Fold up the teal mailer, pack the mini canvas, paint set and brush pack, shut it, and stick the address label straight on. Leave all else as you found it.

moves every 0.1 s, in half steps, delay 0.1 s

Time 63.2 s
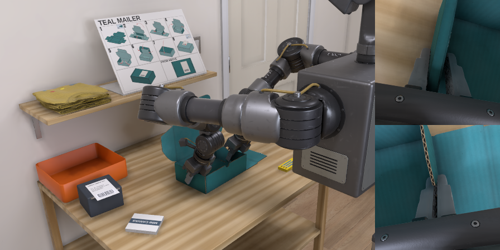C521 R533668588466588533569500572003e594567594 L494668550465586538569497572021e477575490

L493494499495498504491
L495498498497498503491
L496500500499500503500
hold
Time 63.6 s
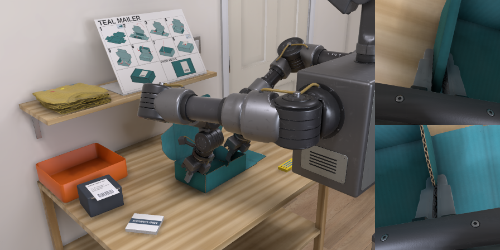C521 R533668588465588532569501572003e595567595 L493667549464587535569499572012e478573491

hold
hold
L498506501498498501497
L498510501
L497514499
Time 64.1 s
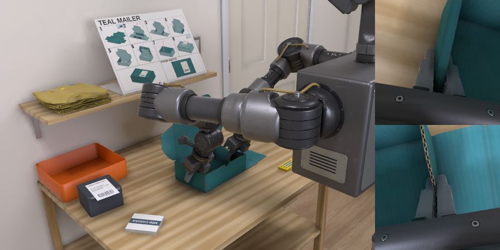C521 R533668588465588533569500572003e594567595 L493667549464587535569500572010e478574491

L497516499
L498516501e503506507
L498518501498498501500e506506509
L498522501
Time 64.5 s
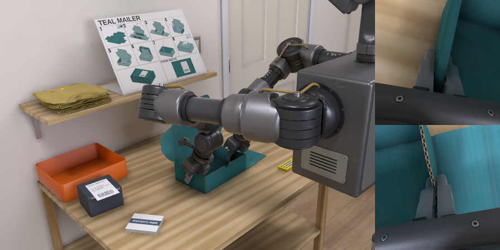C521 R533668588466588533569500572003e594567594 L493668549464586535570499572010e478574491

L498526501
L498530501
L498532501
L498536501
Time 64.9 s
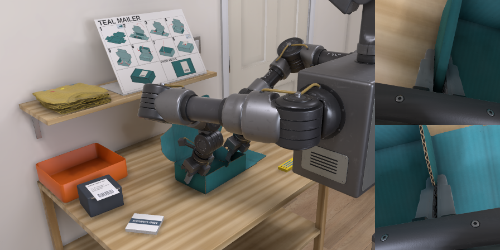C521 R533668588466588533569500572003e594567594 L493668549464586536570499572010e478574491

L498538501
L498538501
L496540502
hold
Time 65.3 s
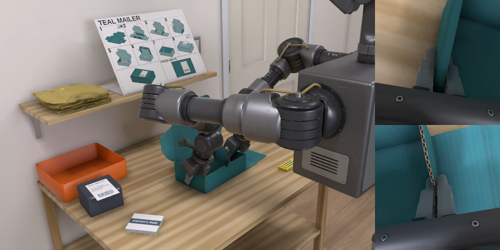C521 R533668588466588533570500572003e594567594 L493669549465587535570499572010e478574491

L496538502
hold
hold
L496522502502498504495
L496510502
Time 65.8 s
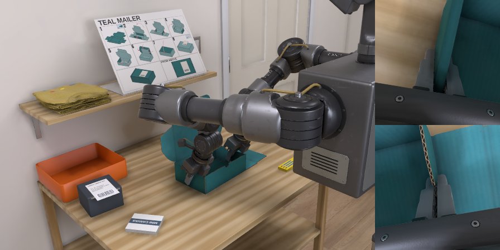C521 R533668588466588533570500572003e594567594 L493669549466587534570499572010e478574491

L496506502
L496502502
hold
L497502503
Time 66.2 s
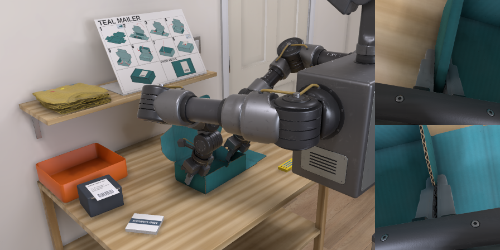C521 R533668588466588533569500572003e594567594 L493669549466588534570499572009e478574490

hold
L497502503502498506508
L497504503
L497508503
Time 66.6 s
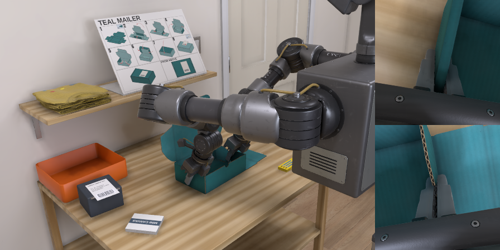C521 R533668588466588533569500572003e594567594 L493669549465588534570500572009e478574491

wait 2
L496512502
L496516502
L496520502
L496524502
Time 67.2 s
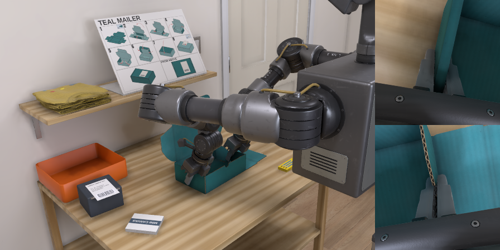C521 R533668588466588533569500572003e594567594 L493669549465588534570500572010e478574491

L496526502503498503500
L496530502
L496532502
L496536502
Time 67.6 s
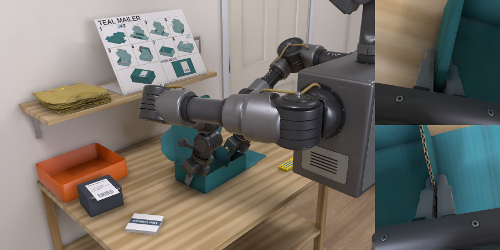C521 R533668588466588533569500572003e594567594 L493669549466588533570500572010e478575491

L494536502
L494538502
hold
hold
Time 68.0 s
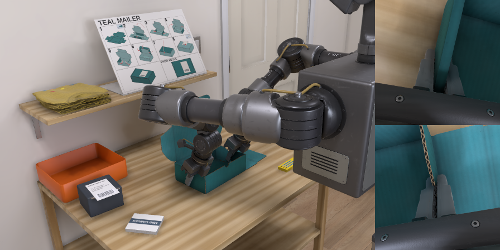C521 R533668588466588533570500572003e594567594 L493670549467589532570500572010e478575491

R494502496500496500526 L494520502502498504490
R487498490 L496506502500498500500
R478494479498498501500 L496504502500498500500
R473494472 L497502503
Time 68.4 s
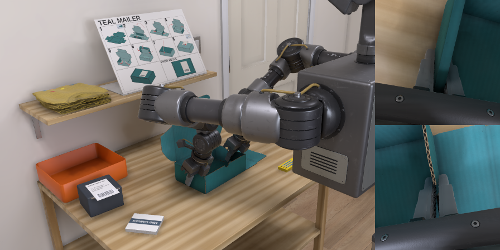C521 R532668587466588533569499573014e593567594 L493670549468589531569500572010e478575490

R481494480
R495494489
R514472492
R529444486
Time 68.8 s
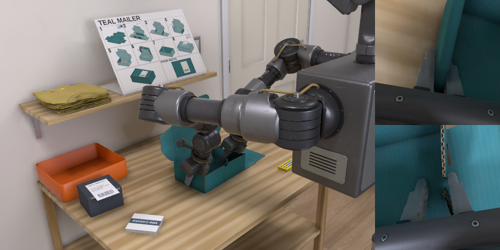C521 R530666584466588533569500573029e591566592 L493670549468589531569500572009e478575491

R537424480
R541424485499500498494e520428507
R553434513495500493500e545434525
R566446546492500490492e572444544
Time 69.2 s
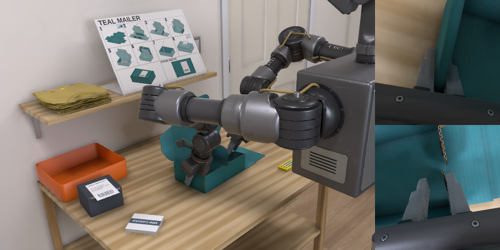C521 R537652581466589532569500573023e596553594 L493670549468589531569500572009e478575491

R576464575488500487500
R577482588488500487494
R575502593488500486500
R570514592488500487497
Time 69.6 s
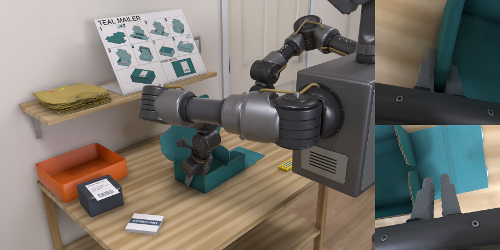C521 R551647596473593525569500573011e614549605 L493670549468589531569500572009e478575491

R567528591488500487500e579518539
R563544586488500487494e560526530
R550568570488500487500e538554524
R536582552488500487500e523574519
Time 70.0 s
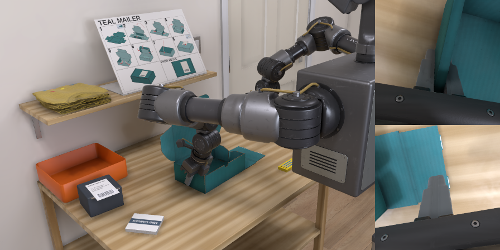C521 R563655612481597518569500573000e626554611 L493670549468589531569500572009e478575491

R520564528
hold
R500504500500500500500
R499498498 L499502498
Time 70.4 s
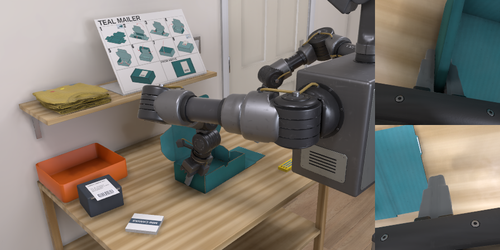C521 R566663616485598515569500573000e627562613 L493670549468589531569500572009e478575491

hold
hold
hold
hold
R500498496
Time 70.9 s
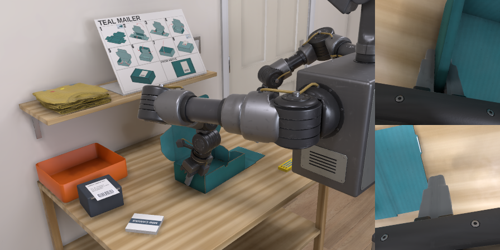C521 R566663616485598514569500573000e627562613 L493670549468590531569500572009e478575491

hold
R499498498
hold
hold
hold
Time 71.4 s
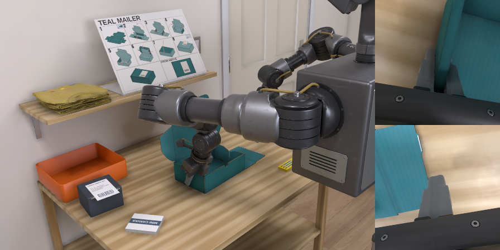C521 R566663616485598515569500573000e627561612 L493670549468589531569500572009e478575491

R494528502500502500500 L499504498504500498500
R490552506 L497502499507500495500
R489556505 L497502499507500495500
R490534502
R491514493 L500502500
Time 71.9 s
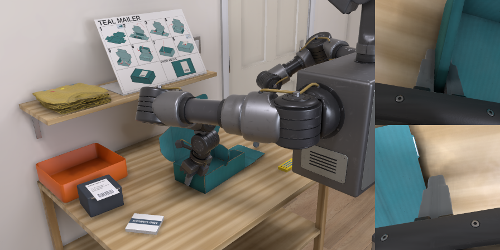C521 R564670617485598514569500572000e625567612 L493670549470590533569496573009e476575488

R490504487
R488500486
R488498487498500501500
R489488489489500511500
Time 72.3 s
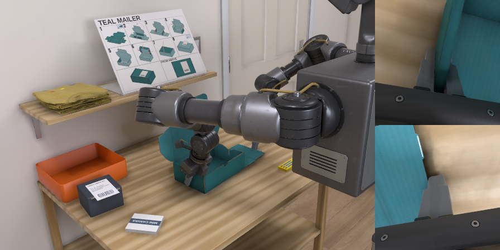C521 R562671615485598515569500572000e623568611 L493670549470589533569496572009e476575488

R488474486477500522500
R482466482469500530500 L504502505500500504500
R478466477467500531500 L505502507495500509500
R467472468467500531500
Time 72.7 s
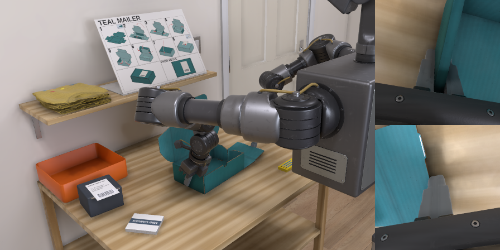C521 R560667613473596502569518570000e634569615 L492670548468590531569499572009e477575490

R460474460468500533500
R453476452472498531500e531524507 L504502505
R457480457476498525500e522520502
R463470463483500518500e505502502
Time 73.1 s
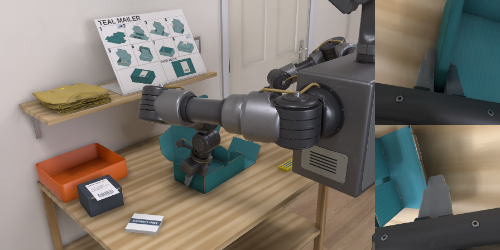C521 R555663607457589486564541566000e640572616 L493670548468590530569501572009e478575491

R467462466490500508510e491490499
R465458462
R469464467500500500528
R472472473500500500500
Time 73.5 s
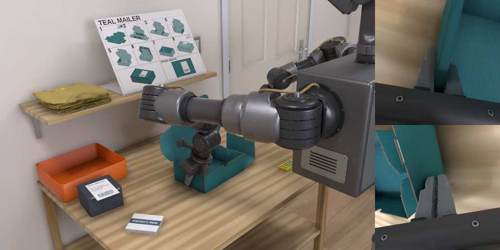C521 R548655600451585480560550562016e638570616 L493670548468590530569501572009e478575491

R474480474500500500523
R478488477
R478494479498500501523
R482500482497500503500
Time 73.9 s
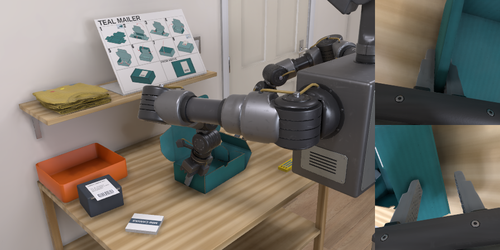C521 R543652595451585480561550562053e634569615 L493670548468590530569501572009e478575491

R486504486496500506500
R493504492
R497502497
hold
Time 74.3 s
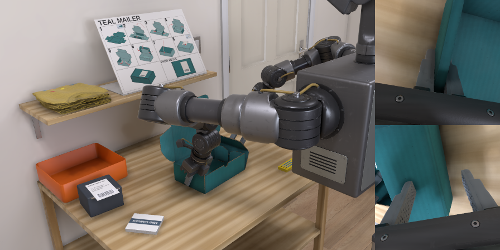C521 R541652593449583478559553561065e634570615 L493670548468590530569501572009e478575491

hold
hold
R489504494499504509508
R479504485500508517505
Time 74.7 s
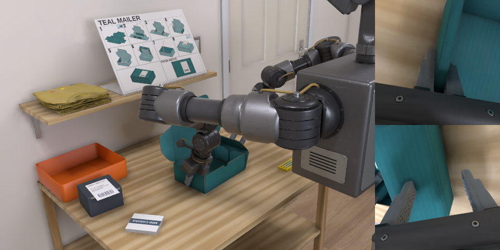C521 R541652593448583478559553561065e634570615 L493670548468590530569501572009e478575491

R470506480503512518500
R466504479509512516500
R461504479512512513491
R464506480513512512486
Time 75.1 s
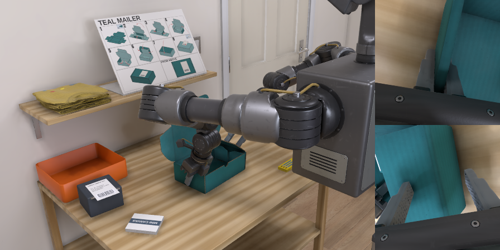C521 R535653589438577485557558559073e635575615 L493670549468590530569501572009e478575491

R465506482513512512500
R469510482513512512500
R474512489517510504500
R483516496522508495495e450492484
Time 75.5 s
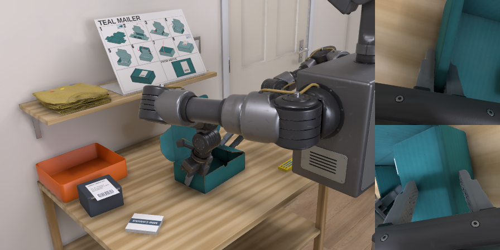C521 R529654586432573496557557559058e630579613 L493670549467590530569501573009e478575491

R490520502523504486500
R490522502521500483496
R491528504518500482500
R493530503518500482495
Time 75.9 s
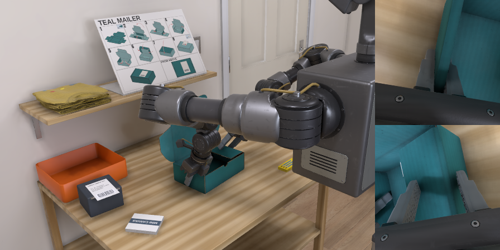C521 R528657586439579510564541566051e619575610 L493670548467590530568501573009e478575491

R494530502520500479500
R496530502522498476495
R501526502524498475500
R502522504522500476490
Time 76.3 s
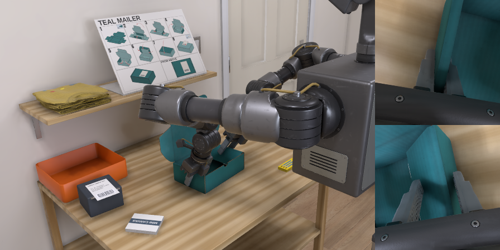C521 R528661587451584522568521571043e607573604 L493670548467590529568501573009e478575491

R506516509521500478491
R505514507518500480490
R508516510514500486490
R509516511511500489490
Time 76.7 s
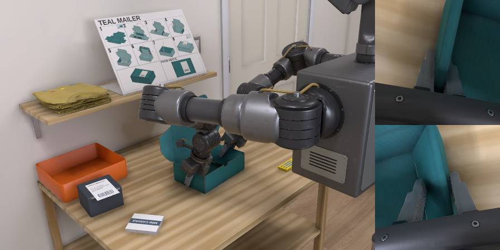C521 R528663588461586532569505572034e599571599 L493670548468590530569501573009e478575491

R510518513
R504518509501500497490
R505516511499502498475
R506510510
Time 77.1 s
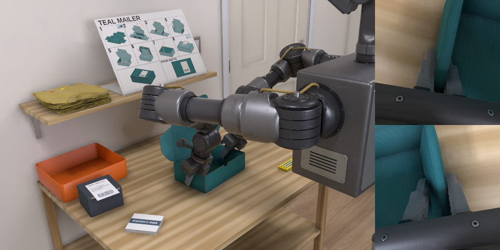C521 R529665589463586535569501572025e597573597 L493670549468590530569500572009e478575491

R506504510
R506504509
hold
hold
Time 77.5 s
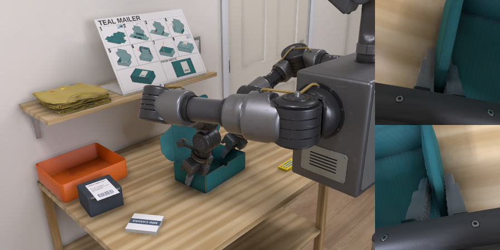C521 R529665590462586534569503572020e599573598 L493670549468590530569500573009e478575491

hold
hold
R502498506
R502494506
R502490506
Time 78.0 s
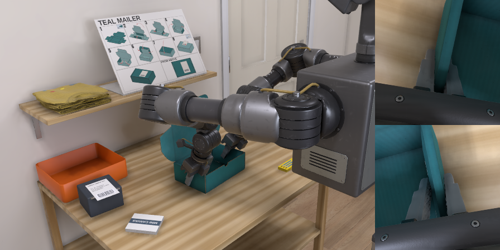C521 R530664590462586534569502572018e599572598 L493670549468590530569500573009e478575491

R504492505
hold
R501498502
hold
